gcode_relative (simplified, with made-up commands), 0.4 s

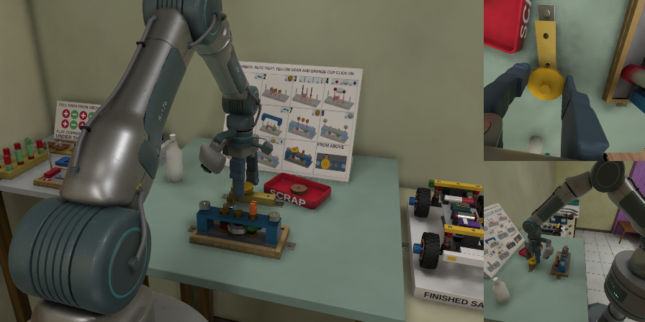R 606 -225 41, -1 1 -100, -81 59 2, 57. Base. Camera -412 -162 579, 91 -6 -40, -7 -100 0

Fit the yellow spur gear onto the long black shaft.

G91 G1 X-4.0 Y1.5 Z78.3 A-0.2 B0.1 C-0.3 S47.9
